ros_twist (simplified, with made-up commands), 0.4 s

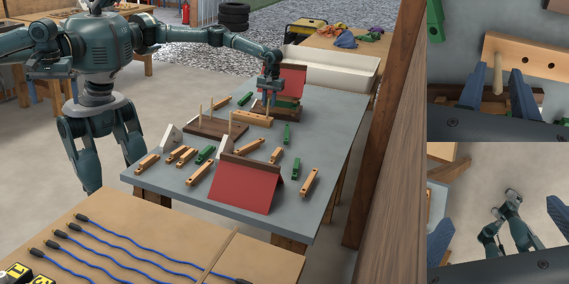R 366 -365 280, 1 0 -100, -66 -75 -1, 110. L 568 473 104, 0 1 -100, -95 -30 0, 28. Base. Camera 1475 -838 736, -60 65 -47, 72 70 4

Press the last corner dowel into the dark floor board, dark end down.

right_twist: {linear: {x: 0.000, y: 0.000, z: 0.000}, angular: {x: 0.00, y: 0.00, z: 0.00}}
right_gripper: {position: 0.110}
left_twist: {linear: {x: -0.002, y: 0.003, z: -0.096}, angular: {x: 0.00, y: 0.00, z: 0.00}}
left_gripper: {position: 0.028}
cmd_vel: {linear: {x: 0.000, y: 0.000}, angular: {z: 0.000}}
